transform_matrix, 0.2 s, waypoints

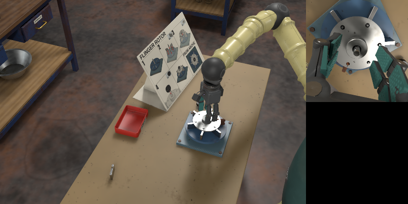R 554 -123 955, 0 0 -100, 63 -78 0, 62. Base. Camera 362 902 2030, 28 -66 -70, -93 -37 -2
matrix: 0.779 0.627 0.002 0.554 0.627 -0.779 0.000 -0.123 0.002 0.001 -1.000 0.955; gripper: 0.062
base: 0.000 0.000 0.000

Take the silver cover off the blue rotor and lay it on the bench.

matrix: 0.779 0.627 0.002 0.554 0.627 -0.779 0.001 -0.122 0.002 0.001 -1.000 0.933
